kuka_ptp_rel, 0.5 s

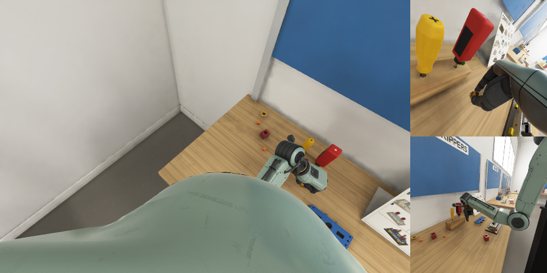R joints 27 3 106 -37 -91 61, 437 -318 86, -1 -6 -100, -9 -99 6, 4, tips 20 39 148, 22 69 150, 8 55 76, -13 52 68. Torso joints 773. Base. Camera 96 15 887, 49 12 -86, 24 -97 0

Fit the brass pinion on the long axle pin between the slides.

PTP_REL {A1 6.33, A2 -7.71, A3 11.66, A4 -0.16, A5 -3.52, A6 -2.09}
GRIP(0.0)
SET_ring({ring_x -1.0, ring_y -0.1, ring_z -1.0})
